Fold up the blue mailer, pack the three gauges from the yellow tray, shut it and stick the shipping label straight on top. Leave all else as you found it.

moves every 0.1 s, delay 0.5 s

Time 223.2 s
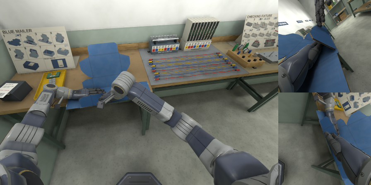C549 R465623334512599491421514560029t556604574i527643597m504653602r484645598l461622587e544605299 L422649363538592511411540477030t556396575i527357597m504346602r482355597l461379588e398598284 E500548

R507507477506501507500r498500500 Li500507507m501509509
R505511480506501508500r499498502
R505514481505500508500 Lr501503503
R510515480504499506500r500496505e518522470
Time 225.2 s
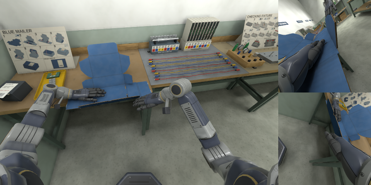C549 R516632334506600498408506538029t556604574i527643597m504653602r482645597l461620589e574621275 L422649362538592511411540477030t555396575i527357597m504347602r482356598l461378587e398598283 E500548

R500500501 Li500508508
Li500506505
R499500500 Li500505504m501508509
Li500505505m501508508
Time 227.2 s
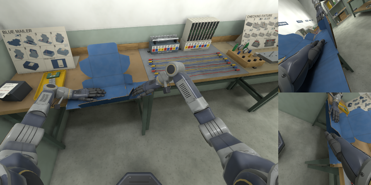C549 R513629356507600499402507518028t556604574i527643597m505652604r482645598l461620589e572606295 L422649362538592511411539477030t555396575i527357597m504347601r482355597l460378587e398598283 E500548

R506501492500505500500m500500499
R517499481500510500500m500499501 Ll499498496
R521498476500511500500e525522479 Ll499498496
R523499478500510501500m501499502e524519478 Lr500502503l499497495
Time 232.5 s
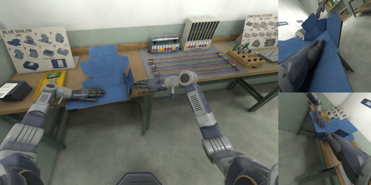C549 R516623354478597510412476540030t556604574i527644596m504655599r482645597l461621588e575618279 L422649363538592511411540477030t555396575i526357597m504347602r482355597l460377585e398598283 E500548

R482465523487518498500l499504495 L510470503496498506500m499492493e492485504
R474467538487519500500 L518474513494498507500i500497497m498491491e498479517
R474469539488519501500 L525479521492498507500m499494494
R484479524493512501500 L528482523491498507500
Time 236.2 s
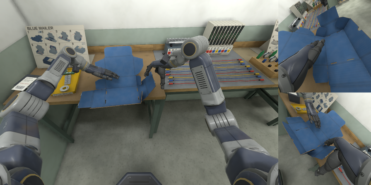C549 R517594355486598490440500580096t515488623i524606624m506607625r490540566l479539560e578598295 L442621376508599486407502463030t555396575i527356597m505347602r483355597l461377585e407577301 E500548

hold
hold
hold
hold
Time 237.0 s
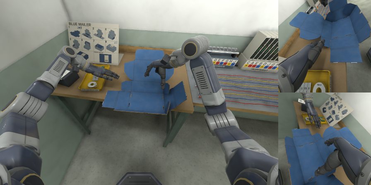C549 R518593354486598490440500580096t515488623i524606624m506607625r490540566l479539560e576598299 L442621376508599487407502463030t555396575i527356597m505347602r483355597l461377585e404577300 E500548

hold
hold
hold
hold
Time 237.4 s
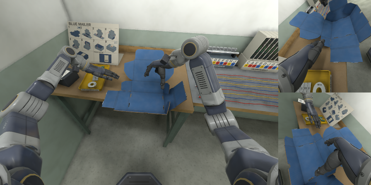C549 R517593354486598490440500580096t515488623i524606624m506607625r490540566l479539560e576598298 L442621376508599486407502463030t555396575i527356597m505347602r483355597l461377585e405577300 E500548

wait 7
R500513499 L502513503501494497500
R500527499 L504527507503488494500
R500533499 L504533508503487494500
R500532499 L504532508503489494500
R500531499 L505530505502493496500
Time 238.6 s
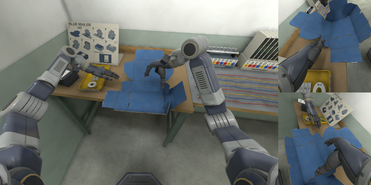C549 R517593354486598490440500580096t515488623i524606624m506607625r490540566l479539560e576598298 L442621376508599487407502463030t555396575i527356597m505347602r483355597l461377585e405577300 E500548

R501531499 L505526501501497499500
R501532499 L503515499
R500532499
R500529498 L501499498
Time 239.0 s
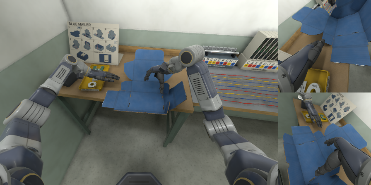C549 R517603354486598490440500580096t515488623i524606624m506607625r490540566l479539560e576604294 L443630379516598491413509451030t555396575i527356597m505347602r483355597l461377585e405585297 E500548

R500527499
R500522499
R501517499e501504494
R501514499
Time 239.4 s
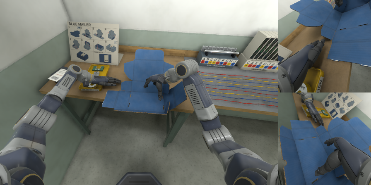C549 R517617354486598490440500580096t515488623i524606624m506607625r490540566l479539560e575612287 L445642380520598493417513445030t555396575i527356597m505347602r483355597l461377585e407591296 E500548

R501513499 L503498498
R500510498 L514497495500504500500e502497503
L524496492499507501500e504496505
Rm499499501 L517489489497507503500
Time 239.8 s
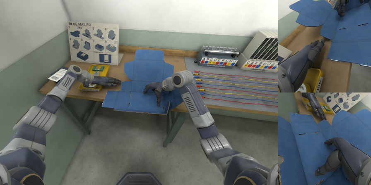C549 R517629354486598490440500580096t515488623i524606624m506607625r490540566l479539560e573617281 L445642380520598494417513446030t555396575i527356597m505347602r483355597l461377585e407591296 E500548

L503481485495505506500
L497477483494505508500
Rm498500502 L499477483494507508500
L504477484494510509500i500500499
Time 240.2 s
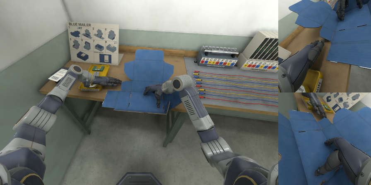C549 R517633355485599492440497580096t515488623i524606624m507607624r490540566l479539560e573619279 L448641380520598493416513448030t555396575i527356597m505347602r483355597l461377585e407591297 E500548

L509477484494513510500
Rt500501500 L512481481496513508500
L513486478498511505500i501500500e497491501
Rm498501502 L514491480
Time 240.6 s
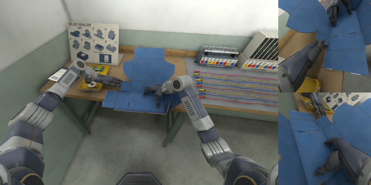C549 R517633355485599493441496580096t515487623i524606624m507606624r490540566l479539560e573619278 L451634374510598486411503455030t555396575i527357597m505347602r483355597l461377585e405587297 E500548

L513495486500501501500i502500501
Rm497501501 L502502502500497499500i502500500
L488507516500496498500i501499499
L477506516502498497500i500499499
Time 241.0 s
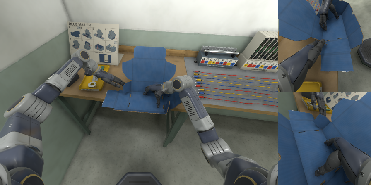C549 R517633355484599493440496580096t515487623i524606624m507606625r490540566l479539560e573619278 L453625366494597478405487471029t555396575i525358597m505347602r483355597l461377585e406580301 E500548

L471503507505500497500
L468499490507501498500
L468496473507502499500e467510466
L474495460506500499500e464513456
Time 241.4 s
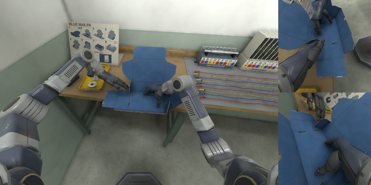C549 R517632356484599493440496580096t515488623i524606624m507606626r490540566l479539560e573619279 L457623361491597478405485474029t556396575i527358598m504348602r483355597l461377585e404579300 E500548

L483497452505497499500e468517450
L487497449504495500500
L488497449503495500500
L488497449503495500500e486516447
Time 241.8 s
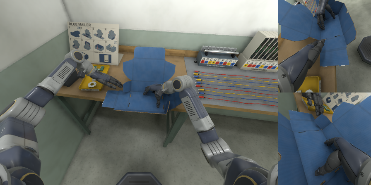C549 R517632355484599493440496580096t515488623i524606624m506606625r490540566l479539560e573619278 L445624364495599484404491472030t556396575i527357597m504347602r483355597l461377585e400582295 E500548

L489499449502494500500e491515446
L494504451502494501500e498517447
Rm498502501 L502510455502494501500e505518451
L513518466500495501500
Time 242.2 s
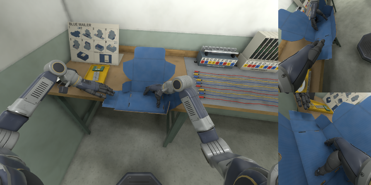C549 R517633355484599493440496580096t515488623i524606624m506606625r490540566l479539560e574619279 L436623344497600493405494468030t556396575i527357597m504347602r483355597l461377585e386589274 E500548

L522525478499495502500
L526528485499495502500
L525526488499496501500
L516516493499498501500
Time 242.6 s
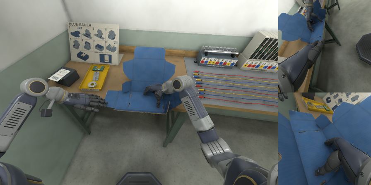C549 R517632356484599493440496580096t515488623i524606624m506606625r490540566l479539560e574619279 L432623323497600497409496460030t556396575i527357597m504347602r483355597l461377585e382597250 E500548

L506505498
L501501500500500500500
Rm499501501 L500500500
hold
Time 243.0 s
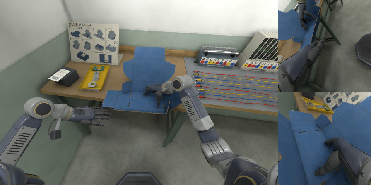C549 R517632356484599493440496580096t515488623i524606624m506606625r490540566l479539560e573619279 L439633311494600497412494452030t556396575i527357597m504347602r483355597l461377585e387605238 E500548

hold
Rm498502501
L500500501
L499500502
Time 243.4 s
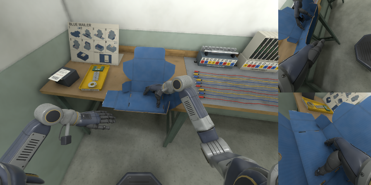C549 R517632356484599493440496580096t515488623i524606624m506606625r490540566l479539560e573619279 L444637309493600497413493450030t556396575i527357597m504347602r483355597l461377585e390608236 E500548

hold
hold
hold
hold
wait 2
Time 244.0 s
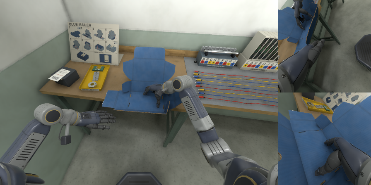C549 R517632356484599493440496580096t515488623i524606624m506606625r490540566l479539560e573619279 L443637310494600497413493450030t556396575i527357597m504347602r483355597l461377585e390608236 E500548

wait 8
L515499501
L527497504
Rm498502500 L521493513500501500500
L507489521500502500500
L499488524500503500500
Rm498502501 L498488524500505500500
L498489525500507500500r499500500
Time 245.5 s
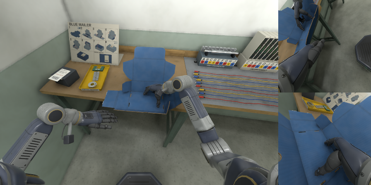C549 R517632356484599493440496580096t515488623i524606624m506606625r490540566l479539560e574619279 L448636310494600497413493451030t556396575i527357597m504347602r483355597l461377585e390608238 E500548

L499491526500509499500
L500492526501510499500r498499498e498485528
L501493526501510500500r498498498e500484528
L506493525500511500500m500500501r498498497e504486530
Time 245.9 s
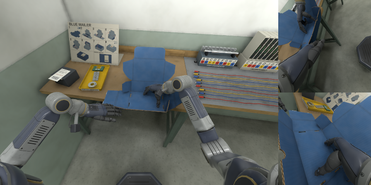C549 R517633356484599493440496580096t515488623i524606624m506606625r490540566l479539560e573619279 L451632319493600497412492454030t556396575i527357597m504347602r483355598l461377585e389606251 E500548

Rt499500499m499501501 L512495523500511500500m499500500e508488531
L514498521501509500500m498498498r500500499e509491527
Rt500501500 L513502518501507500500m498496496r501500501
Rt500500501 L512504517500506500500
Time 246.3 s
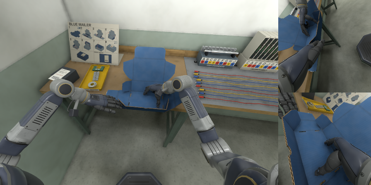C549 R517632356484599493440496580096t515488623i524606624m506607625r490540566l479539560e573619279 L450628330493600498406493467029t556396575i527357597m505348603r483356599l461377585e388600264 E500548

L510504513500504500500m499497497
Rm499500502 L501502498500498500500m500500499
L490501482501492500500i500498498m501501501
L484500474501489500500
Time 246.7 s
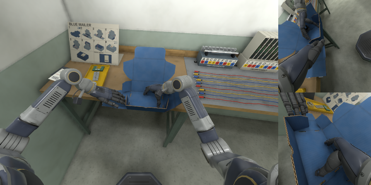C549 R517633356484599493440496580096t515488622i524606624m506607625r490540566l479539560e573619279 L455627340493600499402493482029t556396575i527357597m505349605r482355596l461377585e391594277 E500548

L482499475500489500500m501500500e487509467
L477502479500493498500m500498497e489508466
Rm499500501 L471506483501496495500i500501501m500500499e493512462
L469515482503496489500
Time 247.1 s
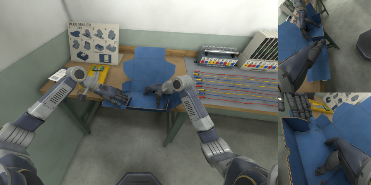C549 R517632355484599493440496580096t515488623i524606624m507607625r490540566l479539560e573619278 L456628341493600499402493483030t556396575i526357597m504347603r483355598l461377585e393594281 E500548

L471524479506494483500m500500499
Rm498500500 L479531477508491479500m500496495
Rt500500499 L488534477509489479500m500495494
Rm499499500 L494538483508491483500e548532456
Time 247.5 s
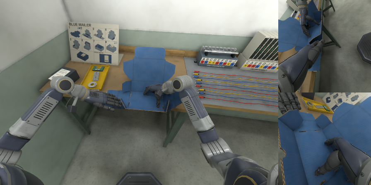C549 R517633356484599493441496580096t515488623i524606624m506607626r490540566l479539560e573619279 L447629332496600499405496470029t556396575i527356596m504349605r483355598l461377585e388599266 E500548

Rt501501500m499499501 L496541491505494488500e538520476
Rt501503501 L498541498502497494500e524512492
Rt501504501 L500537503e512506501
Rt501505501m499498502 L500523503e504502503
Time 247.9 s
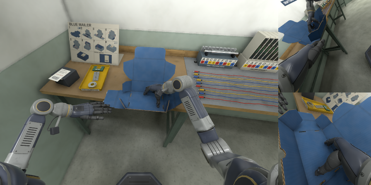C549 R517633356484599493441496580096t515488623i524606624m506607625r490540566l479539560e574619279 L438640323522597511411525461028t556396575i527357597m504351608r483355598l461377585e395614241 E500548

Rt501504501 L500508501e500500501
L500500500500500500500
hold
hold
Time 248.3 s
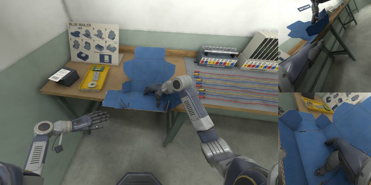C549 R517633356485599493440496580096t515489623i524606624m506607625r490540566l479539560e573619279 L437657320536591520420541456028t556396575i527357597m504350606r483355598l461377585e413624228 E500548

Rt500502500 L500500500
Rm499497501
Rm499497502
Rt499502501
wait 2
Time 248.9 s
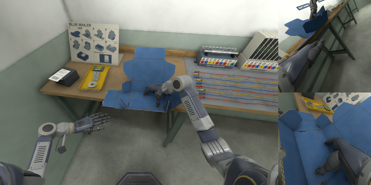C549 R517633356485599493440496580096t516491623i524606624m506607625r490540566l479539560e573619279 L437661321536591520420541456028t556396575i527357597m504350606r483355598l461377585e414625229 E500548

hold
Rt499501500m499497501
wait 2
L502499509500496500500
Rt499501500 L504499518500493500500
L505500522500492500500
L504500521500492500500
L504498520500492500500
L504495518501493501500
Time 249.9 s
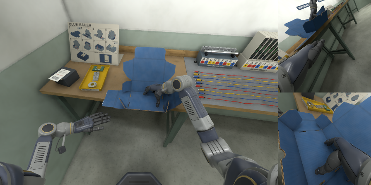C549 R517633356485599493441496580096t516491623i524606624m506607625r490540566l479539560e573619279 L437661321536591520420541456028t556396575i527357597m504350606r483355598l461377585e414625229 E500548

L502490511501495501500
L500485503e493497500
L499482499500500500500
L499481499499500501500
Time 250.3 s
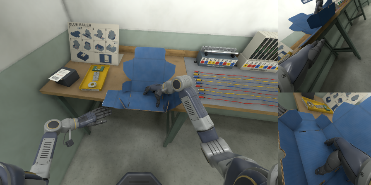C549 R517633356485599493441496580096t516491623i524606624m506607625r490540566l479539560e573619279 L438660331533591524426541446028t556396575i527357597m504350606r483355598l461377585e415626232 E500548

L498478500499500502500
L498475499498500502500r500499499
L500469498497500503500r500500499
L502464499497501504500i500499499r500500499
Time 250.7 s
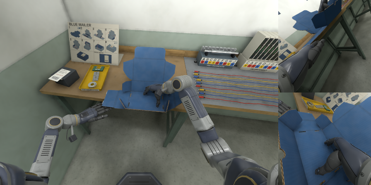C549 R517633356485599493441496580096t516491623i524606624m506607625r490540566l479539560e573619279 L439655335531592526429540442028t556396575i527357597m504350606r483355598l461377585e413625234 E500548

L508463499497502504500i500498498r500501500e476484512
L514465500497503503500e476483516
Rt498502500 L521468502498506503500m500497496e478483524
L526472504498509503500i500500499r500499500e480481532
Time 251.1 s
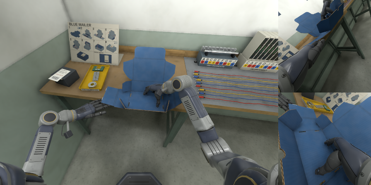C549 R517633356485599493441496580096t516491623i524606624m506607625r490540566l479539560e573619279 L438645334528593523428537441028t556396575i527358598m504350606r483354597l461377585e409623235 E500548

L531478505497512505500
Rt499502501 L535484506496513507500i501498497
L538490508494514510500i502497496
Rm500497502 L538494509494515514500
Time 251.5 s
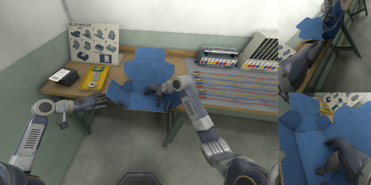C549 R517633356485599493441496580096t516491623i524606624m506607625r490540566l479539560e574619279 L442630334523596518424529442028t556396575i526358599m504350606r483356597l461377585e399616240 E500548

L536498510494515517500e506463562
Rt500501500 L528500509495512515500i501499499e511468551
L500502500500500500500i500500501m500497496e499500499
L471504490506487485500i500501502m500496494e489533444
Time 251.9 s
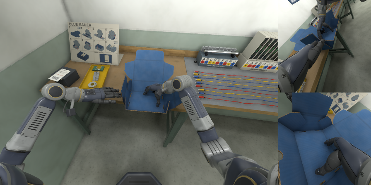C549 R517632356485599493441497580096t515491623i524606624m506606625r490540566l479539560e574619279 L455621336517598509412519456028t556396575i526357597m504350606r483355597l461377585e391607257 E500548

L455508486508482482500m500496494e494544423
L453511487507482486500i500501501e505537430
Rt499500500 L456508487504486493500m500500499r500500499e507522447
R501506498 L459502484501491498500e503509462
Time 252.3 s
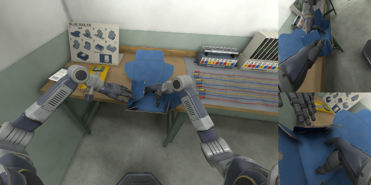C549 R517633356485599493441496580096t515492623i524606624m507606625r490540566l479539560e573619279 L467620339498600500404498472029t556396575i527355595m505351607r483355597l461377585e393593282 E500548

R500495498 L464500477498497502500m500501500r499500500
R499482498496502498500t500499500m499496501 L470499469497500504500m500496495r500500501
R501466496498508498500t500496500m499498500 L478494464497501505500
R504457491500513498500m500502499 L488489463497499504500r500501500
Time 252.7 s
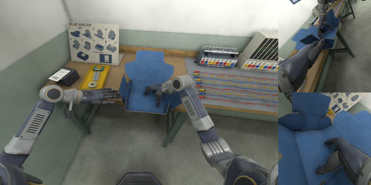C549 R517632356485599493441496580096t515492623i524606624m506607625r490540566l479539560e574619279 L449623335520597513417524450029t556396575i527357597m505349605r483355597l461377585e392608255 E500548

R506454487501518497500 L508483469496495504500m500496495r500499498e497494484
R507454486501522497500 L527478476496492504500
R508455486501523497500 L535475482497491504500r500498497
R507458487501521497500 L533477484498492503500
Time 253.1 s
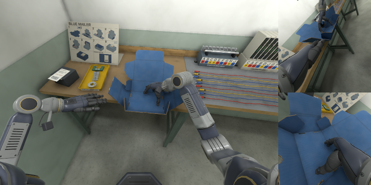C549 R517627355486599490443500582096t515491623i524606624m506603627r490540566l479539560e574617280 L434623323517598512419521446028t556396575i527357597m505351608r482355597l461377585e392610238 E500548

R504473492500513498500 L521486490499495501500
L507495496
R500499499 L501499499r500497497
hold
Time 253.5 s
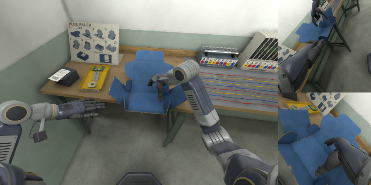C549 R520608350488599496469500595096t515488623i524606624m506606626r490540566l479539560e574612287 L439615311510599508422513438028t556396575i527357597m505350606r483357600l461377585e392609231 E500548

Lr500497496
hold
L501500498r500500499
Lr500501501
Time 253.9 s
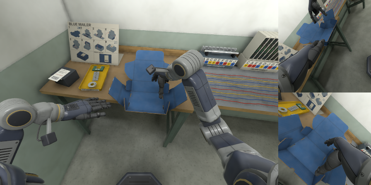C549 R521598347490599498485500599096t515488623i524606624m506606626r490540566l479539560e573606294 L446610307508599508426511433028t556396575i527357597m505350606r483357601l461377585e389607235 E500548

hold
hold
hold
hold
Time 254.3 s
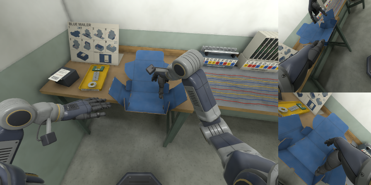C549 R521598347490599498484500599096t515488623i524606624m506606626r490540566l479539560e573606294 L446610307508599507426511433028t556396575i527357597m505350606r483354596l461377585e389607235 E500548

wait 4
Rt500498499i500502499m500501499
Rt500492497i499509496m500506497r500500503l500500502
Rt498485492i498514492m499512493r498510530l500501518
Rt500481488i498519487m498519487r496548548l496524541
Rt501485488i498513490m498514489r497584532l490565535
Rt501491491i499510491m499510491r498576506l490579505
Rm500506495r501542490l492557483
